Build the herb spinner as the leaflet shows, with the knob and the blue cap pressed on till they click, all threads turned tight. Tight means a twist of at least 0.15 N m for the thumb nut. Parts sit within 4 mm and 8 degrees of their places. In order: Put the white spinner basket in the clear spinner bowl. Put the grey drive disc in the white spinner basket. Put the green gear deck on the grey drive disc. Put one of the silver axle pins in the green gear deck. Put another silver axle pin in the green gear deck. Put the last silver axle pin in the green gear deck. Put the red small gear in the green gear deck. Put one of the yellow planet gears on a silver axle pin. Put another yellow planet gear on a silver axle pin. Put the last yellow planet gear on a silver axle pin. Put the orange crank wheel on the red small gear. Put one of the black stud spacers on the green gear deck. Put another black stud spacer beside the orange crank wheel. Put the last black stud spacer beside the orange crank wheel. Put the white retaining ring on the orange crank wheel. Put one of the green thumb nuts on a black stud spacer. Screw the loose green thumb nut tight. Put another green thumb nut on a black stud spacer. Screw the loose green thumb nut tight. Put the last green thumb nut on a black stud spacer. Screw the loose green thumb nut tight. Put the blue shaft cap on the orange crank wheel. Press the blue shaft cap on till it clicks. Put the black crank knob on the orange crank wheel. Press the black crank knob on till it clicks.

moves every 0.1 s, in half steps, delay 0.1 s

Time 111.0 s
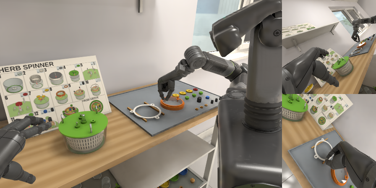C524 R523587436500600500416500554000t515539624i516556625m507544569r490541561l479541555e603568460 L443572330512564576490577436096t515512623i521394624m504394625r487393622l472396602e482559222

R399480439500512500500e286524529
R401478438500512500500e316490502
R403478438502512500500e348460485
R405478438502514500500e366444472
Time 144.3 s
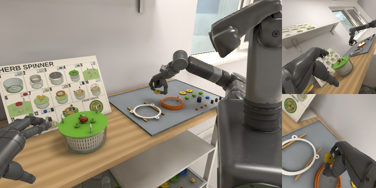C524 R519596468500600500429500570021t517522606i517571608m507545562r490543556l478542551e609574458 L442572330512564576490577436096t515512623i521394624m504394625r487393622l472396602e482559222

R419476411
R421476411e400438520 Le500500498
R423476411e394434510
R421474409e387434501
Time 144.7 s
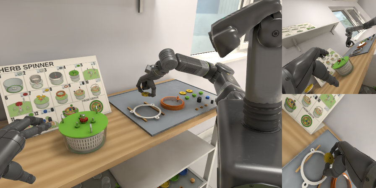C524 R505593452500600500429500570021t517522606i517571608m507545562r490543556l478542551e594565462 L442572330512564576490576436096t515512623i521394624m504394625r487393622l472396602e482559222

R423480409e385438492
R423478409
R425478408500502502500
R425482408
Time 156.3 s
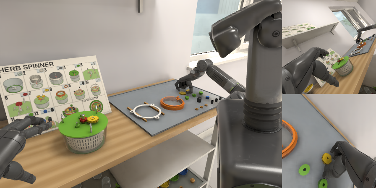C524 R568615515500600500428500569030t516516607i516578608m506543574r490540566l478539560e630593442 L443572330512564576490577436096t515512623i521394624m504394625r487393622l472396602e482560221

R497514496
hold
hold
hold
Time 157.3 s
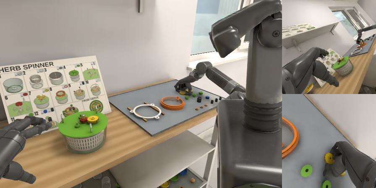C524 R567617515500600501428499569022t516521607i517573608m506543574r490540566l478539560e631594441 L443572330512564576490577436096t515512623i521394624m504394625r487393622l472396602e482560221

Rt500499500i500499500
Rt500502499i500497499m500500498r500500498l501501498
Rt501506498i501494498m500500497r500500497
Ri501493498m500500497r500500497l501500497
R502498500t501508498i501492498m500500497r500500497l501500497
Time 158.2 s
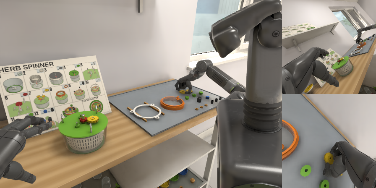C524 R567612514500600500428500569020t517522606i517571608m506543568r490540560l479539555e630593442 L443572330512564576490577436096t515512623i521394624m504394625r487393622l472396602e482560221

R480454479500496500500m500500497r500501497l500501498
R469464468500494500500
R449472447500488498500m500501498l500501498
R430476428500484498500m500501498r499501499
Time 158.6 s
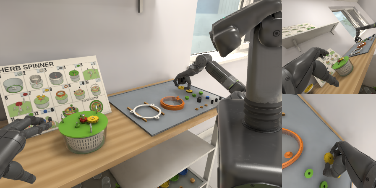C524 R563606510500600500426500567020t517522606i517571608m506544565r490541557l479540552e629592444 L443572330512564576490577436096t515512623i521394624m504394625r487393622l472396602e482559221

R418478418500482500500e488492512
R418480414498480500500e484494515
R418478414498480500500i502491497r500502499l500501499e479488520
R418478416500480500500e477478522
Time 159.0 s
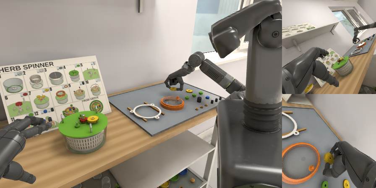C524 R546602494501600500418500557021t517522606i517571608m506544563r490542557l478541551e627590446 L443572330512564576490576436096t515512623i521394624m504394625r487393622l472396602e482560221

R418478416500482502500e469476525
R418478414500482502500e464470528
R418478414498482500500e458466531
R420480415498480500500e452458532
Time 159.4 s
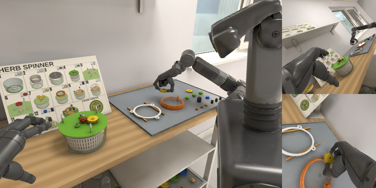C524 R530598477500600501411500546021t517522606i518571608m506544563r490543556l478542550e621585451 L443572330512564576490577436096t515512623i521394624m504394625r487393622l472396602e482560221

R418478416500480500500e446456531
R418480414500480502500
R418478416500482502500
R418480416498482500500
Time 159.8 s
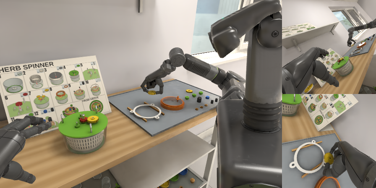C524 R511594458500600500405500532021t517522606i518571608m506544563r490543556l478542550e607573459 L442572330512564576490577436096t515512623i521394624m504394625r487393622l472396602e482560221

R416478418498482500500
R416480418500480500500
R415480420500480502500
R413480421500480502500e407442502
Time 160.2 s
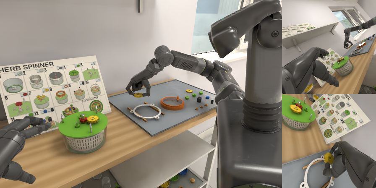C524 R496590444501600500402501520021t517522606i518571608m506544563r490543556l478542550e594564462 L442572330512564576490577436096t515512623i521394624m504394625r487393622l472396602e482560221

R413480424498482502500e406444494
R412480427500482502500e403444487
R410484429500482502500
R408486427500482502500
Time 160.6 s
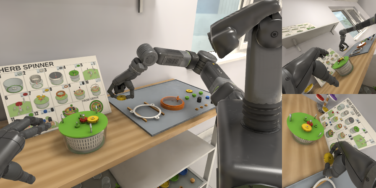C524 R475586427500600500400500506021t517522606i518571608m506544563r490543556l478542550e569551460 L442572330512564576490577437096t515512623i521394624m504394625r487393622l472396602e482559221

R408490427500482500500
R408490427500482500500
R410492427498480502500e404478456
R412496429498482502500
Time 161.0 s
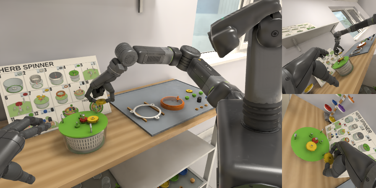C524 R456585412501600500400501492021t517522606i518571608m506544563r490543556l478542550e548545453 L442572330512564576490577436096t515512623i521394624m504394625r487393622l472396602e482560221

R426502441500484502500
R445508456500488502500
R470512476
R488512490
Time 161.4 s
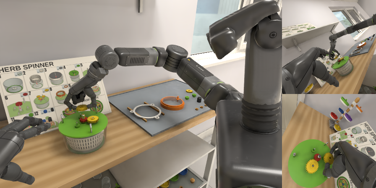C524 R443587403501600500401501484021t517522606i518571608m506544563r490543556l478542550e535545446 L442572330512564576490577437096t515512623i521394624m504394625r487393622l472396602e482560221

R498512498
R502512500
R502508502500498500500
R502502502
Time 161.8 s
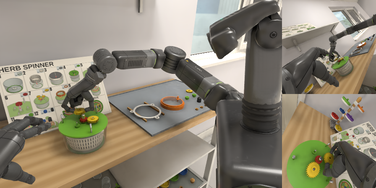C524 R442589402500600500401500484021t517522606i518571608m506544563r490543556l478542550e535546446 L442572330512564576490577437096t515512623i521394624m504394625r487393622l472396602e482560221

hold
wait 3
R505498503
hold
hold
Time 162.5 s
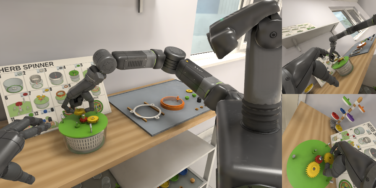C524 R443590402500600500401500483021t517522606i518571608m506544563r490543556l478542550e535547446 L442572330512564576490577437096t515512623i521394624m504394625r487393622l472396602e482560221

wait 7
R502500502
R500504502
R501508504
R500510502
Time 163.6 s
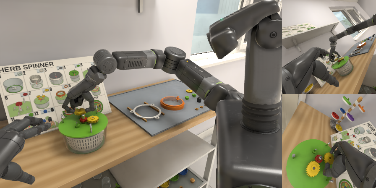C524 R443590403500600500401500483021t517522606i518571608m506544563r490543556l478542550e535547446 L442572330512564576490577437096t515512623i521394624m504394625r487393622l472396602e482560221

R502510502
R502510500
R502508502
R502508502
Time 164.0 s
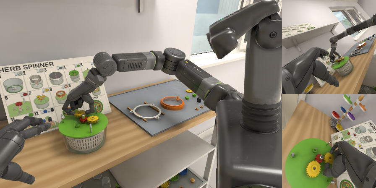C524 R442592403500600500401500483021t517522606i518571608m506544563r490543556l478542550e535548447 L442572330512564576490577437096t515512623i521394624m504394625r487393622l472396602e482560221

R502508502
R502508500
R502506500
hold
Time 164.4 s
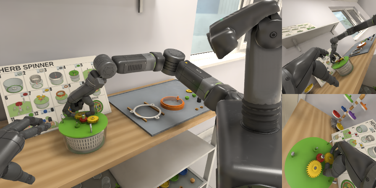C524 R442594403500600500401500483021t517522606i518571608m506544563r490543556l478542550e534549447 L442572330512564576490577437096t515512623i521394624m504394625r487393622l472396602e482560221

hold
R502498502
hold
hold
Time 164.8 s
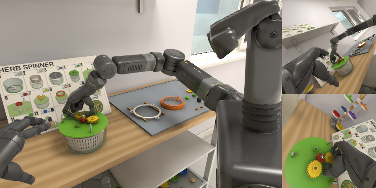C524 R442595403500600500401500483020t517522606i518571607m506544563r490543556l478542550e534549447 L442572330512564576490577437096t515512623i521394624m504394625r487393622l472396602e482560221

hold
hold
hold
Rt500506499i501492497
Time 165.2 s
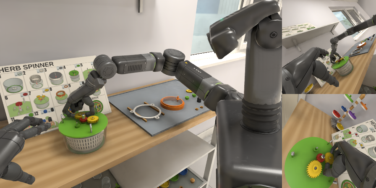C524 R442595403500600500401500483020t517522606i518571607m506544563r490543556l478542550e534549447 L442572330512564576490577437096t515512623i521394624m504394625r487393622l472396602e482560221

R504496499t500503500i500496499
Rt500499500i500500501
Ri500501500
R502498502t500498499i500502499
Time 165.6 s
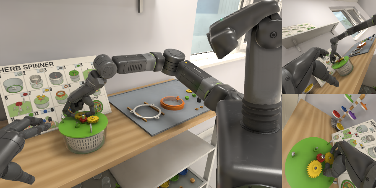C524 R442594403500600500401500483021t517522607i517571608m506544563r490543556l478542550e534549447 L442572330512564576490577437096t515512623i521394624m504394625r487393622l472396602e482560221

Rt500498499i500502499
R502496502t499496500i500504500
R502488502t499496501i499505500m500499505r500498503l500498504
R502470500m500500506r500499503l500499503
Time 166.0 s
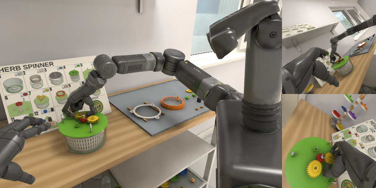C524 R442594403500600500401500483027t517518606i517575607m506544563r490543556l478542551e535549447 L442572330512564576490577437096t515512623i521394624m504394625r487393622l472396602e482560221

R502450500m500500506r500498506l501498505
R504438501m500500506r500499504l501499503
R507436503
R511450506500502500500m500500503r500500502l500500502
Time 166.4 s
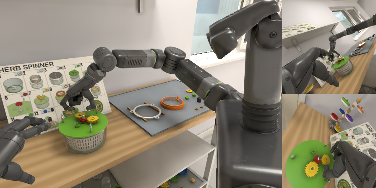C524 R442585403500600500401500483030t516516607i516578607m506544572r490541562l479539556e535545446 L442572330512564576490577437096t515512623i521394624m504394625r487393622l472396602e482560221

R518466513500504500500m500500502r500500502
R537484529500508500500r500500502l500500502e533494519
R555492542500510500500r500500502e551498530
R573496555500512500500l501500502e573504541
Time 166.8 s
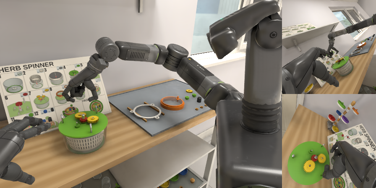C524 R447579407500600500401500487030t516516607i516578607m506544574r490541564l478539558e541543449 L442572330512564576490577437096t515512623i521394624m504394625r487393622l472396602e482560221

R587498565500514500500e588510545
R594500570500516500500r500499501
R594502570500516500500
R594508570500516500500
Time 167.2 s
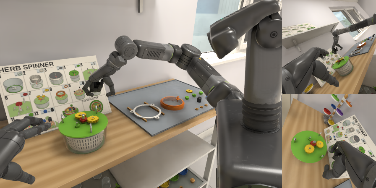C524 R464579419500600500400500497030t516516607i516578607m506544574r490540566l479539560e560547458 L442572330512564576490577437096t515512623i521394624m504394625r487393622l472396602e482560221

R592508571500516500500
R592512571500516498500
R592514569500516498500
R590516569500516498500
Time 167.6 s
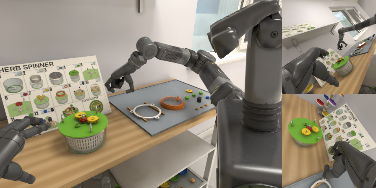C524 R483581434499600500400499508030t516516607i516578607m506544574r490540566l479539560e580556462 L442572330512564576490577437096t515512623i521394624m504394625r487393622l472396602e482560221

R588516571500516500500
R586516574500518500500
R585516576500516498500
R585518578502516498500
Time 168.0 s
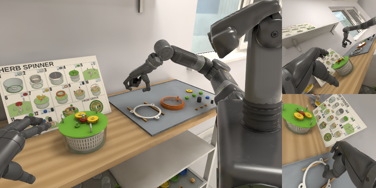C524 R498585446499600499402499519030t516516607i516578607m506544574r490540566l479539560e594564462 L442572330512564576490577437096t515512623i521394624m504394625r487393622l472396602e482560221

R585520578502516498500
R583518576502516500500e567552473
R583518578500516500500e558554473
R581518578500516500500e551550474
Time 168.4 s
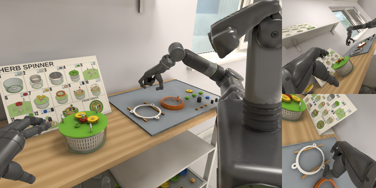C524 R517589464500600500405500531030t516516607i516578607m506544574r490540566l479539560e612577457 L442572330512564576490577436096t515512623i521394624m504394625r487393622l472396602e481560221

R581518576500518498500e546544473
R583520578500518498500e544542471
R583518578500516500500
R583520578502516500500
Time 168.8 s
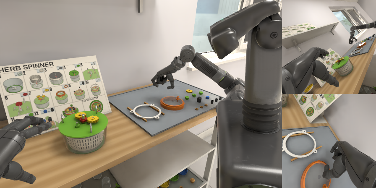C524 R534593480499600499409500542030t516516607i516578607m506544574r490540566l479539560e621586451 L442572330512564576490577437096t515512623i521394624m504394625r487393622l472396602e482559221

R581520576502516498500
R581518578502516498500e521522480
R581518578500516500500e516522483
R581518578500518500500e514516486
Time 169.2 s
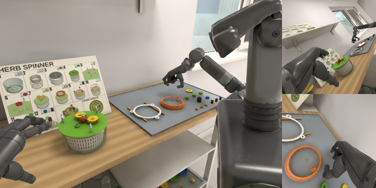C524 R551598496500600500414500552030t516516607i516578607m506544574r490540566l479539560e626590446 L443572330512564576490577436096t515512623i521394624m504394625r487393622l472396602e482560221

R581518576502518500500e511508490
R583518578502516500500e507506493
R581518578502516500500e504500497
R576518575502516498500e498496502
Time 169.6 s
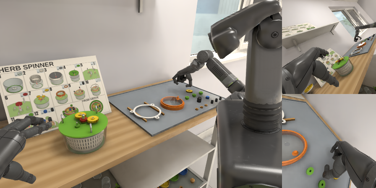C524 R565601510499600500420500560030t516516607i516578607m506544574r490540566l479539560e627592445 L443572330512564576490577436096t515512623i521394624m504394625r487393622l472396602e482560221

R571520568502516498500
R552520551502512500500
R533520529
R514520514500502500500
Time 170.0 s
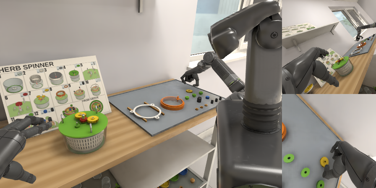C524 R580607525500600500427500569030t516516607i516578607m506544574r490540566l479539560e627591446 L443572330512564576490576436096t515512623i521394624m504394625r487393622l472396602e482560221

R507518505500502500500
R502518502
R500516498
hold
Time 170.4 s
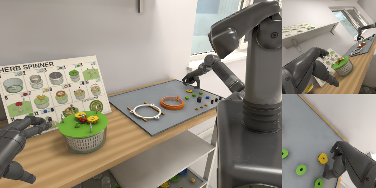C524 R582611526500600500428500569030t516516607i516578607m506544574r490540566l479539560e628591445 L443572330512564576490577436096t515512623i521394624m504394625r487393622l472396602e482560221

R500500498
hold
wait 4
R497496496
R497496494
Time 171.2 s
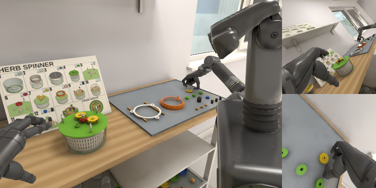C524 R582612526500600500428500569030t516516607i516578607m506544574r490540566l479539560e628592445 L443572330512564576490576436096t515512623i521394624m504394625r487393622l472396602e481560221

R497498496
hold
hold
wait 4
R497502494
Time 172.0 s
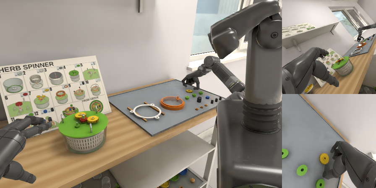C524 R581612526500600500428500569030t516516607i516578607m506544574r490540566l479539560e628592445 L443572330512564576490577436096t515512623i521394624m504394625r487393622l472396602e481560221

R494510489
R492518487
R492520489
R495518493
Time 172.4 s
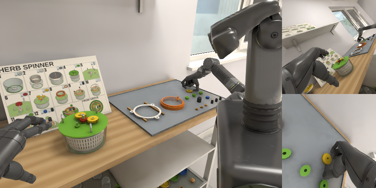C524 R580615524500600500428500569030t516516607i516578607m506544574r490540566l479539560e629593443 L443572330512564576490577436096t515512623i521394624m504394625r487393622l472396602e481560221

R499512496e499512496
R500506498
hold
hold
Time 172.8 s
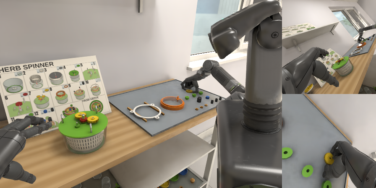C524 R580617524499600500428500569030t516516607i516578607m506544574r490540566l479539560e629595443 L443572330512564576489577437096t515512623i521394624m504394625r487393622l472396602e482560221

hold
Rt501505499i500495500
hold
Ri500495501
Rt500503500i500495500
hold
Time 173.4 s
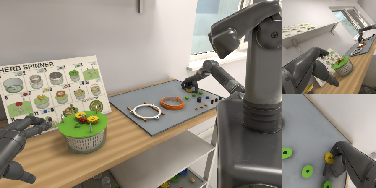C524 R580617524499600500428500569023t517521606i516574607m506544574r490540566l479539560e629595443 L443572330512564576490577436096t515512623i521394624m504394625r487393622l472396602e482560221

Rt500502500i500498500
Rt500499500i500498500m500500499l500500499
Rt500503499i501495498m500500497r500500497l500500498
Rt500506499i501492498l500500497
Rm500500497r500500497
